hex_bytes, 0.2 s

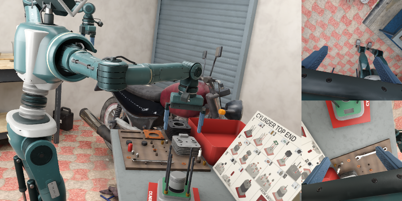R 158 377 1086, 0 100 -1, -100 0 -2, 110. L -335 220 1822, 0 100 0, 57 0 -82, 110. Base. Camera 592, 3 26 97, 99 -12 0

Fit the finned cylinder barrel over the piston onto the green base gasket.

56A7B68588038027C0000800800800800800800000800800800
